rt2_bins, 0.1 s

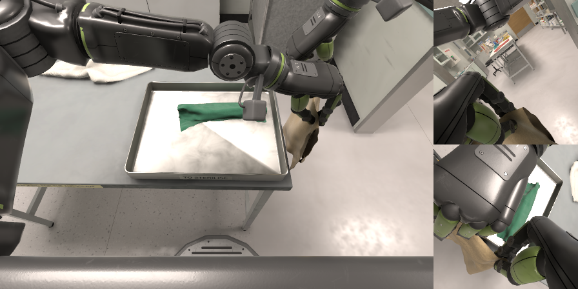R 458 -207 1009, -1 -39 -92, 2 92 -39, 0, tips 17 36 125, 25 48 125, 7 47 125, -10 43 56, -22 42 51. L 353 -203 1006, -1 -45 -89, 2 89 -45, 0, tips 15 -31 123, 24 -45 124, 6 -45 125, -10 -43 56, -22 -42 51. Base. Head 0 58. Camera 92 -2 1325, 53 0 -85, 0 -100 0

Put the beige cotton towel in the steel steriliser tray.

0 129 136 125 128 128 128 255 128 128 128 128 128 128 128 128 128 128 128 128 128 128 128 129 136 125 128 128 128 255 128 128 128 128 128 128 128 128 128 128 128 128 128 128 128 128 128 128 128 128
